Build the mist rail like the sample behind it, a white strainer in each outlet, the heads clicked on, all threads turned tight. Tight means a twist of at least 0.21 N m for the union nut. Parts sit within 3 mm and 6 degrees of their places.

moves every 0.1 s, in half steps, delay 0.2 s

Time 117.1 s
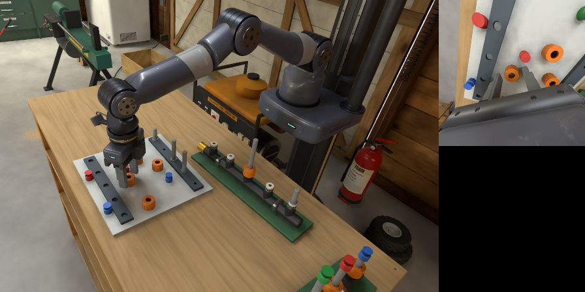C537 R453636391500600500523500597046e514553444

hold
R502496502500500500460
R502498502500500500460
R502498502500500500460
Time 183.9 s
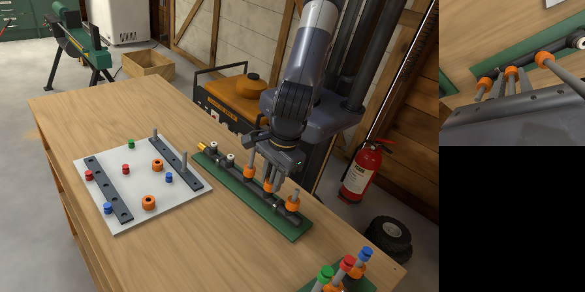C537 R542625385500600500463500593028e561510444

R500500502500610500500
R500500502500612500500
R500500502500612502500
R500500502502612500500
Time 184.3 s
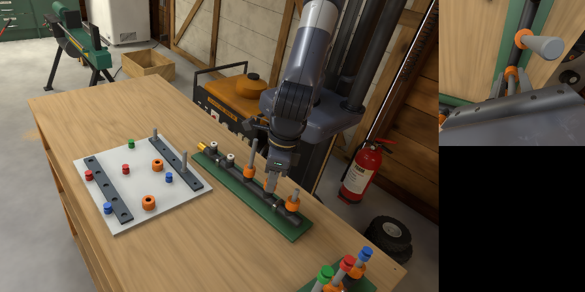C537 R542625385500600500544500590028e561510444

R500500502500612500500
R500500502500612500500
R500500502500612500500
R500500502500612502500
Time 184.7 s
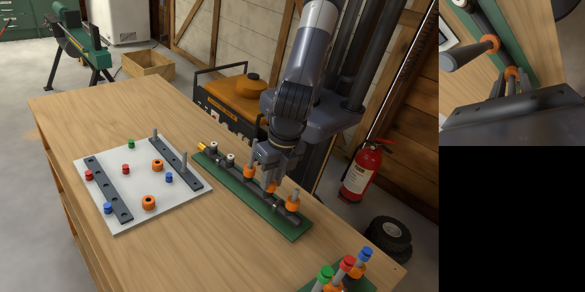C537 R542625385500600500596500528028e561510444

R500500502502612500500
R500500502502610500500
R500500502500612502500
R500500502500610502500
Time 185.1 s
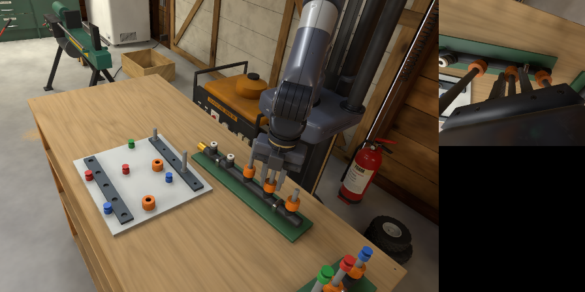C537 R542625385501600500585500447028e561510444

R500500502500610502500
R500500502502610502500
R500500502502612500500
R500500502502612500500
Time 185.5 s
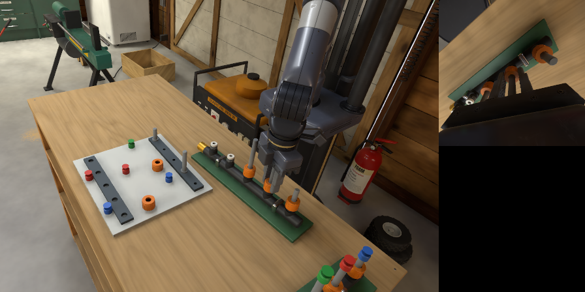C537 R542625384500600500518500402028e561510444

R500500502502612502500
R500500502502612502500
R500500502500612500500
R500500502500612500500
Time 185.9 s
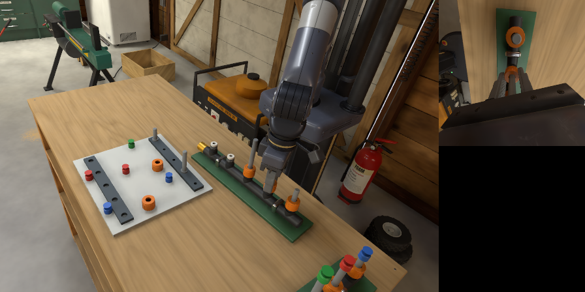C537 R542625385500600500439500421028e561510444

R500500502500610500500
R500500502500604500500
R500500502500566500500
hold
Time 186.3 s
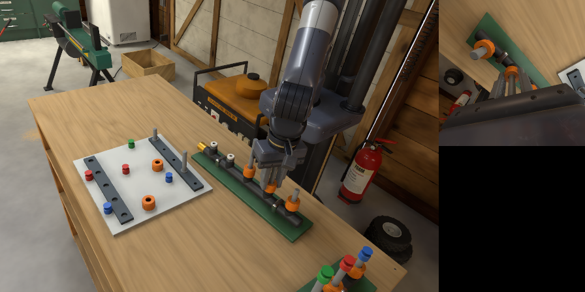C537 R542626385500600500400500492028e561510444

hold
R500500502500500500500
hold
R500500502500500500510
R500500502500500500509
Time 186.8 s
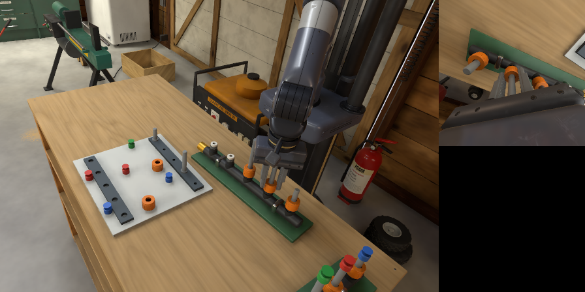C537 R542626385500600500401500512028e561510444

hold
hold
R500498502500492500500
R500498502500454500500
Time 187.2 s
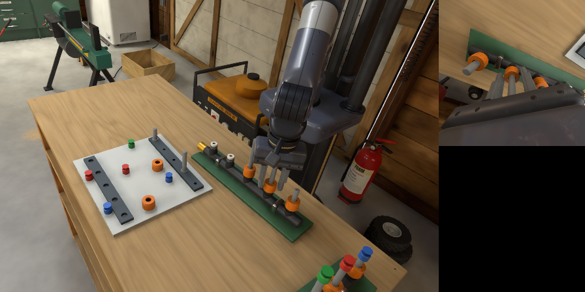C537 R542626384500600500401500512037e561510444

R500498502500412500500
R500496502500392500500
R502496502500388498500
R501498504500388498500
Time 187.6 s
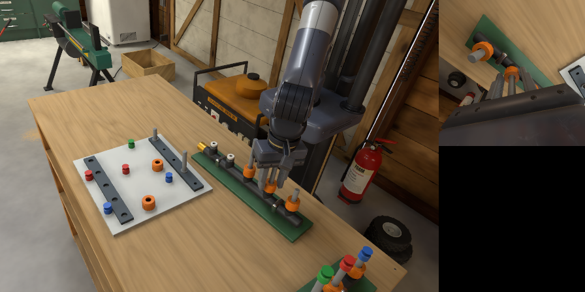C537 R542626384500600500409500458037e561510444

R499500504498388498500
R500498502498388498500
R500498502500388500500
R500498502500390500500
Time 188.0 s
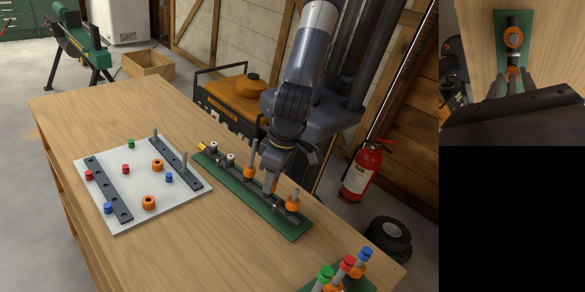C537 R542626385501600500471500404037e561510444

R500498502500390500500
R500498502498390498500
R500498502500388498500
R499500504500388500500
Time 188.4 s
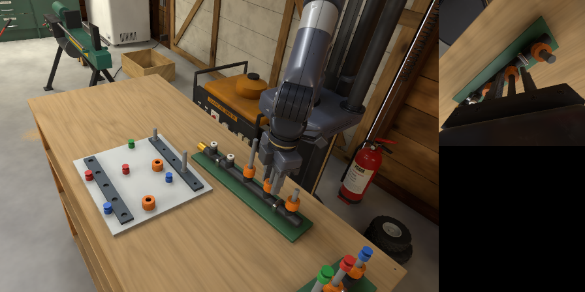C537 R542625384500600500551500414037e561510444

R499500504500388500500
R500498502500388498500
R500498502498388498500
R500498502498390500500
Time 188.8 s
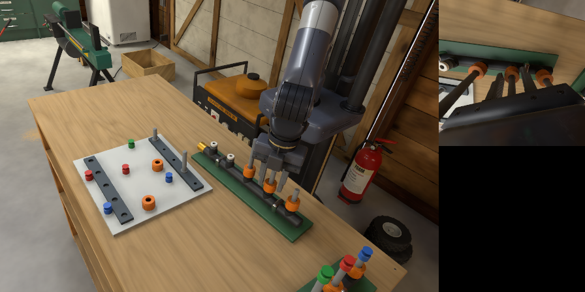C537 R542626385500600501598500481037e561510444

R500498502500388500500
R500498502500390500500
R500498502500388500500
R499498504500388500500
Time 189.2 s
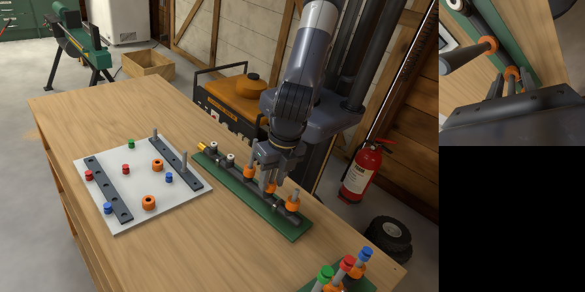C537 R542626384500600500580500560037e561510444

R500500502500388498500
R500498502498390498500
R500498502498390500500
R500498502500388500500
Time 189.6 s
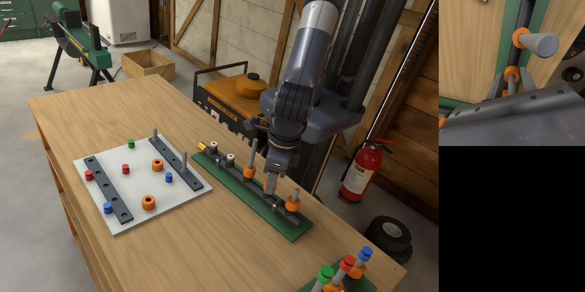C537 R542626384500600500509500600037e561510444

R500500502500388500500
R500498502500390498500
R499498504500396498500
R500498502498434500500
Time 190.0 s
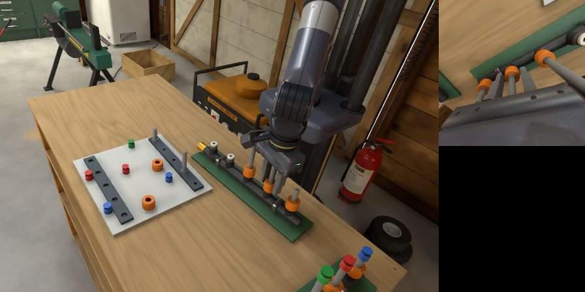C537 R542626384500600500433500574037e561510444

R500498502498478500500
hold
hold
R500500502500500500463
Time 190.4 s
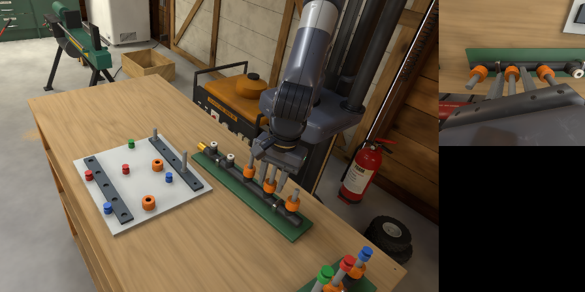C537 R542625384500600500414500551037e561510444

hold
hold
hold
hold
hold
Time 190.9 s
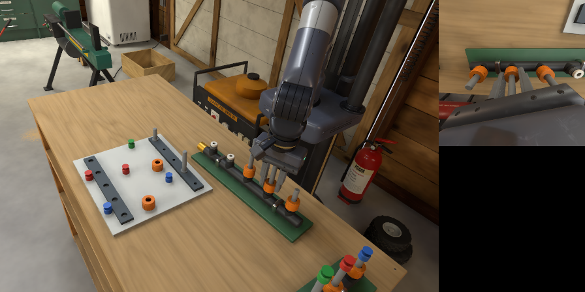C537 R542626384500600500414500551029e561510444

R499498504500548500500
R500500502500594500500
R500500502500608502500
R500500502500612502500
R500500502502610500500
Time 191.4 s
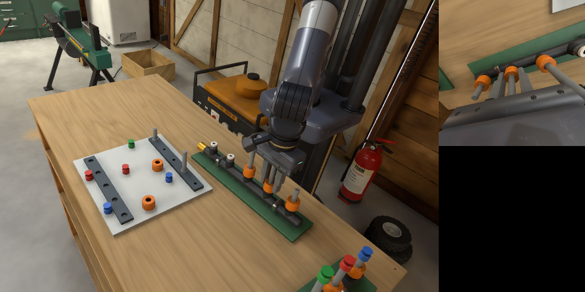C537 R541626384500600500453500588029e561510444

R500500502502612500500
R500502502502612500500
R500500502502610500500
R500502502502610500500
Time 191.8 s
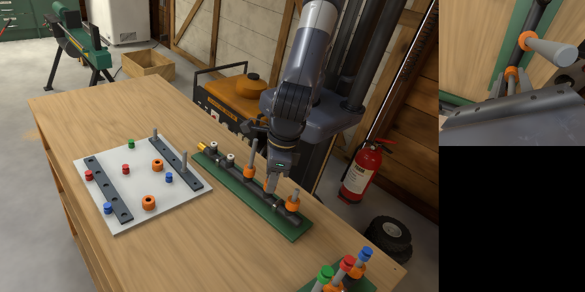C537 R541626385500600499535501594029e561510444

R502502502502612500500
R502502502502612500500
R502500502502612500500
R502502502502612500500
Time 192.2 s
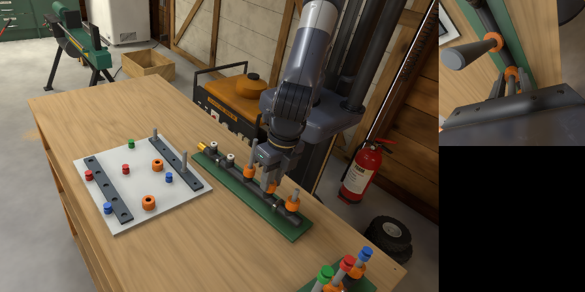C537 R542626385500600499593500538029e561510444

R502502502502612500500
R500502502500612500500
R500502502500612500500
R500502502500612500500
